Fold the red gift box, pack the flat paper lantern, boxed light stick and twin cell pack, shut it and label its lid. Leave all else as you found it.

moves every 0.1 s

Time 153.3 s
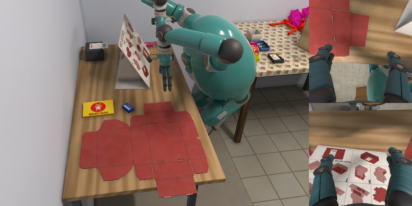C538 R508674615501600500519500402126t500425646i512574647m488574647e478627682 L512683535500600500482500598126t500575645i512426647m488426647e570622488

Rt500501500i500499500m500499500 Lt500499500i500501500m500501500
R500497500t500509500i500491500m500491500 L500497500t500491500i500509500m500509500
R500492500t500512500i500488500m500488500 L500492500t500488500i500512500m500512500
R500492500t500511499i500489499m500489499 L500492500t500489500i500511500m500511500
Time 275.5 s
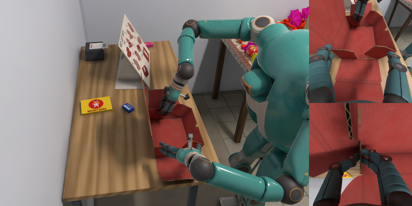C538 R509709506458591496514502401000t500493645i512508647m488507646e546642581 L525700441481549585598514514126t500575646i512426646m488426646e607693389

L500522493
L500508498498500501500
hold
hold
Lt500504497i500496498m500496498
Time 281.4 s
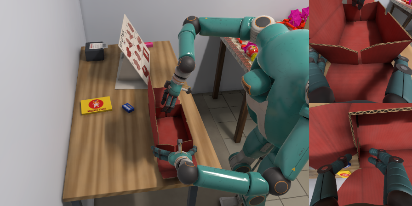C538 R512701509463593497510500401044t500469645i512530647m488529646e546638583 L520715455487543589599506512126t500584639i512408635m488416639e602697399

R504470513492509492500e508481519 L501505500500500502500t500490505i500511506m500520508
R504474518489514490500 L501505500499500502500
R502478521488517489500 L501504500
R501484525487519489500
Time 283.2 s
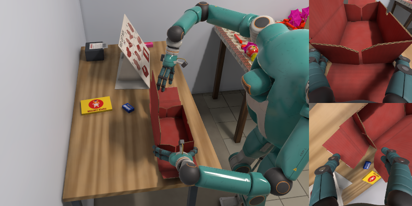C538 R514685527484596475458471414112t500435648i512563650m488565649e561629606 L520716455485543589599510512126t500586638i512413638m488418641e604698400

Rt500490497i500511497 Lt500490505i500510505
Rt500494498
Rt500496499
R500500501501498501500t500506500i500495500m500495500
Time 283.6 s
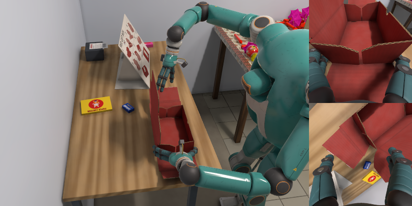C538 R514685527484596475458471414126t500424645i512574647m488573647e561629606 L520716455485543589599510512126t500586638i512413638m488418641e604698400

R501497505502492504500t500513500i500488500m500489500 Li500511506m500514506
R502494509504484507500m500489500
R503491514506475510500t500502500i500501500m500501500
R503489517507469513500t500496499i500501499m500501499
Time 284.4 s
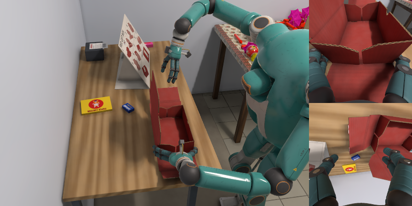C538 R516679539471593475535486407109t500436645i512562646m488562646e572623616 L520716455485543589599510512126t500587638i512414638m488418641e604698400

R494504521510467514500t500501500i500499500m500499500
R493508521510468514500t500504501i500494501m500495501
R492510521510468515500t500498500i500501500m500501500
R492511522511468515500t500499500 Lt500490505i500512506m500513505
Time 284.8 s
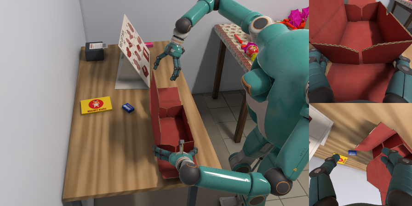C538 R513682548464589473575510435101t500440646i512558647m488559647e580621621 L520716455485543589599510512126t500587638i512414638m488418641e604698400

R492511521510468514500
R493513519509470513500
R495517514506476512500
R496522509503481510500
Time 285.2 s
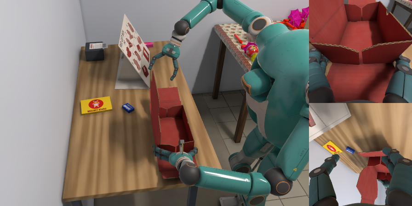C538 R509688556459585467591533474104t500439646i512560647m488560647e586620624 L520716455485543589599510512126t500587638i512414639m488418641e604698400

R498528503500487507500
R499530499498492504500
R500526496496496502500 Lm500511505
R500519493495498500500
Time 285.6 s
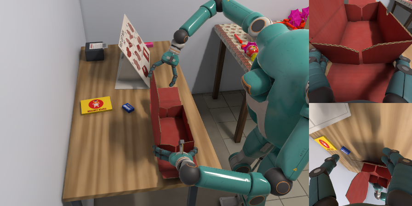C538 R509699556458581459591540486104t500439646i512560647m488560647e586625625 L520716455485543589599510512126t500587638i512414639m488418641e604698400

R500512488494499500500
R500505484493499500500
R499500482491498499500
R499496480490497500500
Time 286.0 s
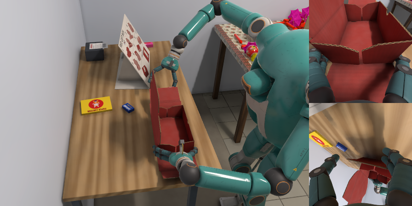C538 R508702549460576449591537483104t500439646i512560647m488560647e584630624 L520716455485543589599510512126t500587638i512414639m488418641e604698400

R500492478492496502500e496503498
R500487478495494504500e495500497
R502484477499491508500e496498498
R506483476503488512500
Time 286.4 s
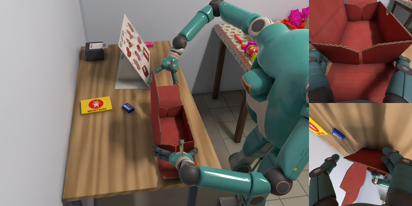C538 R509697539460569440590542489104t500439646i512560647m488560647e582630623 L520716455485543589599510512126t500587638i512414639m488418641e604698400

R510483476508486517500
R512483476512485519500
R512489477513486517500
R509494479512489513500 Lm500510504
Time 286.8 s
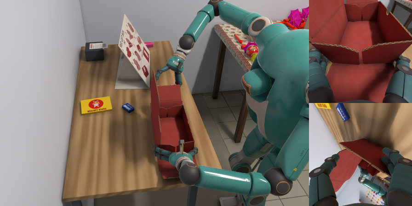C538 R514690529456568442576563516104t500439646i512560647m488560647e580629622 L520716455485543589599510512126t500587638i512414639m488418641e604698400

R505498484509492509500m500500499
R500499488506495505500
R492500493503497502500
R486500496
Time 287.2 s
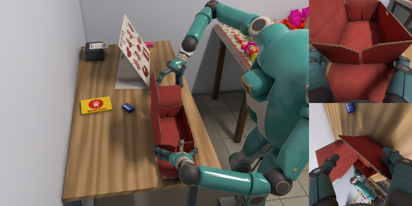C538 R514690524454569444568568529105t500439646i512560647m488561646e576632619 L520716455485543589599510512126t500587638i512414639m488418641e604698400

R485501497
R487501497
hold
R498500500m500498501
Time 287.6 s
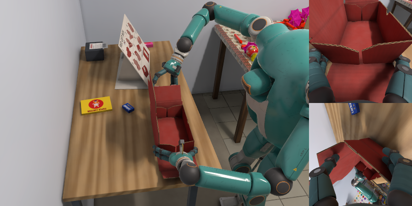C538 R509690523455569444568568529105t500439646i512560647m488562646e573633617 L520716455485543589599510512126t500587638i512414639m488418641e604698400

R499500500t500499499
hold
Rm500498501
Rm500498501
R500498497500501500500 Lm500509504
R500496492501501500500
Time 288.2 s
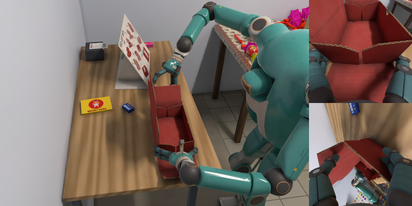C538 R509690522454570445568568529104t500439645i512560647m488561647e573633617 L520716455485543589599510512126t500587638i512414639m488418641e604698400

R500495488501502500500m500498500
R501495488501503500500
R501495489500503499500t500498500
R500495490499503498500
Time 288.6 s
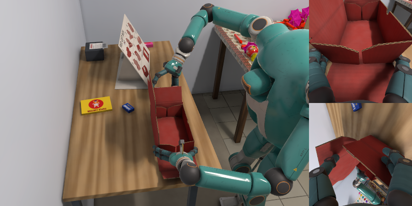C538 R509687518453570447569567527104t500439645i512560647m488560647e570635615 L520716455484543589599510512126t500587638i512414638m488418641e604698400

R501497493497505496500
R502500496495507495500
R503503501492511491500
R503506506488514486500
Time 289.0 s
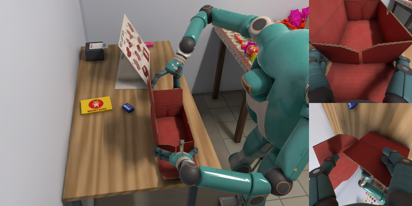C538 R510687516453571447577562515105t500438645i512560647m488560647e569636614 L520716455484543589599510512126t500587638i512414639m488418641e604698400

R500510510486516483500
R497513511485516481500
R497510508490512486500m500501500
R498505503496505494500t500499501
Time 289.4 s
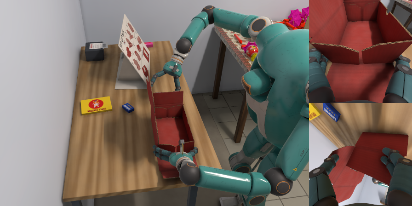C538 R510691520458571443590542486104t500438645i512560647m488559647e572638616 L520716455485543589599510512126t500587638i512414639m488418641e604698400

Rm500502500
hold
Li500513506m500508503
R499502500500501499500t500505500i500496500m500496500
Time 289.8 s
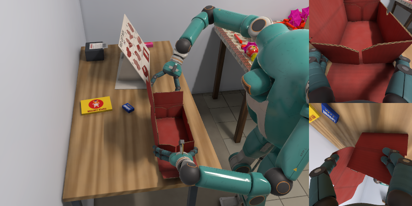C538 R510691520459571443590541485105t500438646i512560647m488559647e572638616 L520716455485543589599510512126t500587638i512414639m488417641e604698400

R499504501498504496500t500512500i500489500m500489500
R498506502495506492500t500511499i500489500
R497506502494507491500t500508499i500489500m500489500
R497507501495508491500t500504500i500489495m500489494
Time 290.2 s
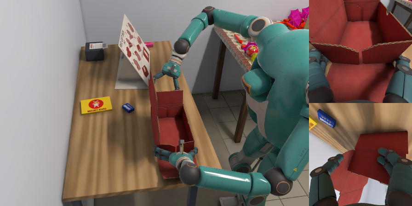C538 R509694521461571442592531476081t500450646i512549647m488548647e572639616 L520716455485543589599510512126t500587638i512414639m488418640e604698400

R498507501495508491500t500504500i500489491m500489491
R499507501495507491500t500506497i500487485m500487485
R499506501495507491500t500508493i500489488m500489489
R499506501495507491500t500509490i500491493m500495493
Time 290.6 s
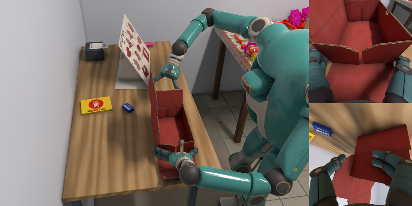C538 R509696521464572441592516464057t500457643i512531633m488531633e572641616 L520716455485543589599510512126t500587638i512414639m488418640e604698400

R499506500496507491500t500512487i500497498m500497498
R499506499496508491500t500511490i500498499m500497499
R499506498495508491500t500507496m500499500
R500506498495507491500t500501504i500494498m500495498
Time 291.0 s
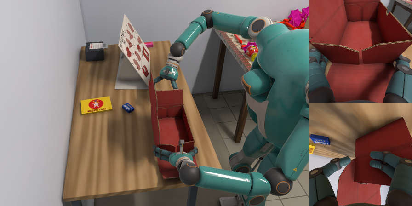C538 R508699521468573439588500453040t500470630i512528630m488528630e571643615 L520716455485543589599510512126t500587638i512414639m488418640e604698400

R500505498496507491500t500494504i500499500m500499500
R500505498496508490500t500499498
R500505497496508490500t500502496
R500504497496507491500
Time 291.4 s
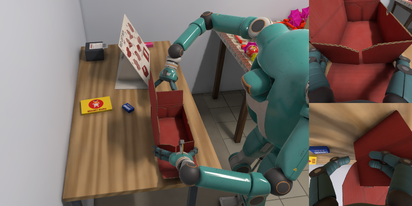C538 R509701520472573438581484444040t500469631i512526630m488526630e570645614 L520716455485543589599510512126t500587638i512414639m488418640e604698400

R500504497496507491500t500502499
R500503495496508490500t500502499
R498499492496511488500
R497495488496514486500
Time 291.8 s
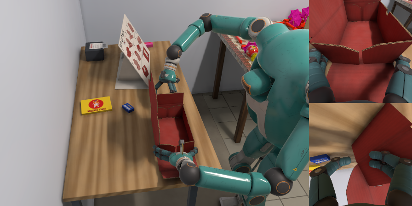C538 R508702518475574437570468436038t500471629i512526630m488526630e569647612 L520716455485543589599510512126t500587638i512414639m488418640e604698400

R499495488496515486500
R502498489496514488500m500501501e494498495
R504500489497513490500
R504500488498512493500
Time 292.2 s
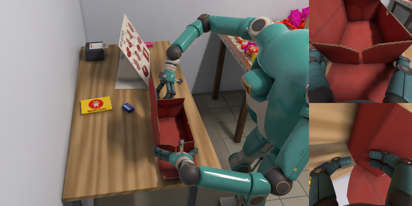C538 R509700513476575438548453425037t500472629i512526630m488527631e566646609 L520716455485543589599510512126t500587638i512414639m488418640e604698400

R504502488499511496500i500502501
R504503488499509498500
R504504488500507500500i500504502 Lm500507503
R504504490502505502500i500505503
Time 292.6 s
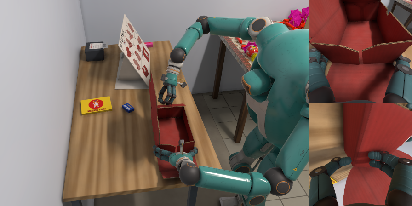C538 R511701508470575441535451420037t500472629i512524629m488527631e564648607 L520716455485543589599510512126t500587638i512414639m488418640e604698400

R502504493
Ri500506504
Ri500506503
Ri500505503
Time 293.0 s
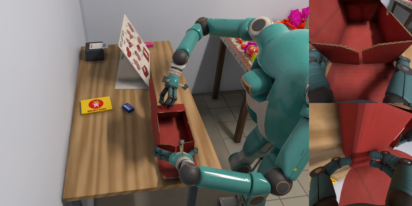C538 R511702507468575442534452419038t500472629i512527630m488527631e564649606 L520716455485543589599510512126t500587638i512414639m488418640e604698400

hold
Ri500504502 Lt500491505i500511506m500505503
R500502499500500501500 Li500510505m500505502
R500503498i500503502 Lt500492504m500504502
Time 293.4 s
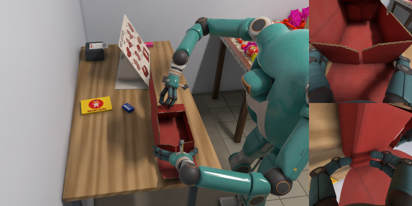C538 R511702506468575442534452419039t500472629i512529631m488527631e564650606 L520716455485543589599510512126t500587638i512414638m488417640e604698399

R500503498501501501500i500502502 Li500509505
R500503499502501501500
R500504499i500501501 Li500509504m500504502
R500504499501500501500i500500501
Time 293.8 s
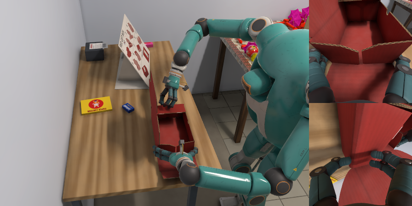C538 R511702506466575443533453418040t500471629i512530632m488527631e563650606 L521716455485543589599510512126t500587638i512413638m488417640e604698399

Rt500501501i500499501
Ri500499500
Ri500498500
hold
Ri500497499
R500502501 Lt500493504i500507504m500504502
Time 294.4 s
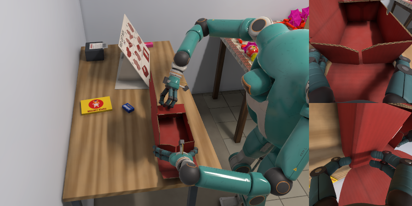C538 R511702506466575444533454418040t500471629i512529632m488527631e563650606 L521716455485543589599510512126t500587638i512413638m488417640e604698400

R500502502i500496499 Lm500503502
R500503503
R499503504t500501500 Lt500493504
Ri500496499
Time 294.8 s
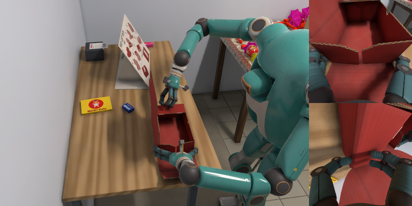C538 R511702507466575443534453418038t500472630i512528631m488527631e564650606 L521716455485543589599510511126t500587638i512413638m488416640e604698399

hold
Rt500499500
hold
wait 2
R500504501502500501500i500497499 Li500507504
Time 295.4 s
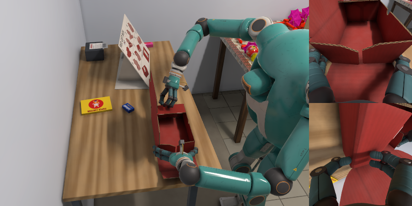C538 R511702507466575444534454418039t500471630i512527630m488527631e564650606 L521716455485543589599510511126t500587638i512413638m488416640e604698399

R500506501503501503500 Lm500503501
R501507500504502503500
R501507499504502503500i500497500
R501508499505502502500
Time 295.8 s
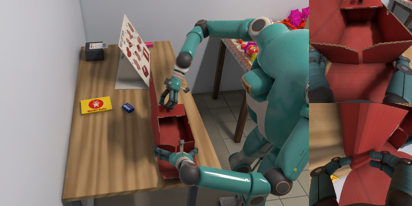C538 R511704506461576448533459415038t500471630i512525629m488527631e563652605 L521716455485543589599510511126t500587638i512412637m488416640e604698399

R502508499505502502500e495503494
R502508498506503503500i500499501
R502508498506503504500i500500501
R502507498506503504500i500501502
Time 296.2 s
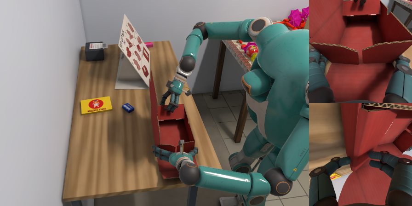C538 R512707506455578456531467411038t500470630i512525630m488527631e561654602 L521716455486543589599510511126t500587638i512412637m488416640e604698399

R502508499506504504500t500502499
R502509499506504504500i500501501
R502509499506504504500t500503499i500501501
R502508499506504504500
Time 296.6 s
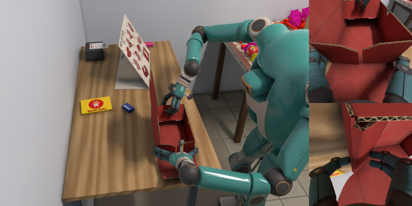C538 R512709506448578466526477406039t500471629i512527631m488527631e560658599 L521716455486543589599510511126t500587638i512412637m488416640e604698399

R502508499506504504500
R503508499507504504500t500503500
R503507499506504504500
Rt500504499i500500499
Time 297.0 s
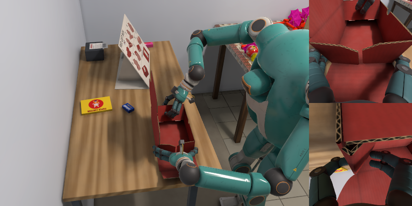C538 R513711506442577475522485403039t500471630i512527631m488527631e558661594 L521716455486543589599510511126t500587638i512412637m488416640e604698399

Rt500504499
R501503499
hold
R502503499500500500500t500501500m500494500
R502504500500502500500
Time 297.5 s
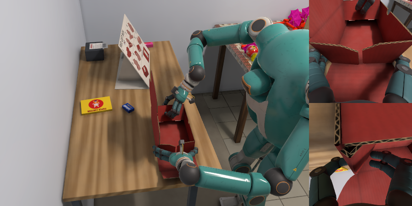C538 R513711506441577475521485403039t500471630i512528631m488526631e558662594 L521716455486543589599510511126t500587638i512412637m488416640e604698399

R503504500499503500500t500501500m500494500
R503504501499503501500m500494500
R503504501500503501500t500502499m500499499
R503504501500504501500t500504498i500497499m500499498
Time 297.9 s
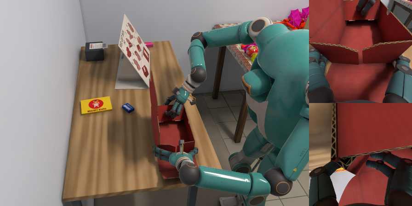C538 R514712506439576477517484403036t500471630i512528631m488519631e559664593 L521716455486543589599510511126t500587638i512412637m488416640e604698399

R502504502499504501500t500506498i500495499m500498498
R502504502499504501500
R502504502500503501500t500506499i500494499m500497500
R503504502499503501500
